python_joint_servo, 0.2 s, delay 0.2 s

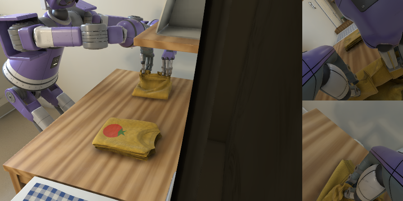R joints 130 -4 -99 76 109 -62 -25, 452 181 95, 5 -24 -97, -18 95 -25, 2, tips 15 32 124, 21 49 125, 5 50 127, -12 47 122. L joints 107 57 -76 82 128 -64 -68, 560 201 95, 5 -25 -97, -18 95 -26, 0, tips 15 -35 125, 21 -51 126, 2 -50 125, -13 -47 122. Torso joints 325. Base. Camera 939 -919 592, -32 81 -49, 92 39 3
right.servo_j([2.274, -0.068, -1.731, 1.322, 1.897, -1.076, -0.436])
right.gripper.move(0.002)
right.move_thumb(0.015, 0.032, 0.124)
right.move_index(0.021, 0.049, 0.125)
right.move_middle(0.005, 0.050, 0.127)
right.move_ring(-0.012, 0.047, 0.122)
left.servo_j([1.874, 0.997, -1.321, 1.423, 2.237, -1.113, -1.184])
left.gripper.move(0.000)
left.move_thumb(0.015, -0.035, 0.125)
left.move_index(0.021, -0.051, 0.126)
left.move_middle(0.002, -0.050, 0.125)
left.move_ring(-0.013, -0.047, 0.122)
torso.move(0.325)
base.move(0.000, 0.000, 0.000)

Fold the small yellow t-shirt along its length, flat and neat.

right.servo_j([2.175, -0.110, -1.685, 1.273, 1.778, -1.121, -0.417])
right.gripper.move(0.000)
right.move_thumb(0.020, 0.072, 0.105)
right.move_index(0.018, 0.026, 0.113)
right.move_middle(0.005, 0.036, 0.119)
left.servo_j([1.813, 1.002, -1.316, 1.386, 2.267, -1.102, -1.270])
left.move_thumb(0.021, -0.076, 0.104)
left.move_index(0.018, -0.026, 0.114)
left.move_middle(0.005, -0.039, 0.119)
left.move_ring(-0.013, -0.048, 0.122)
torso.move(0.324)
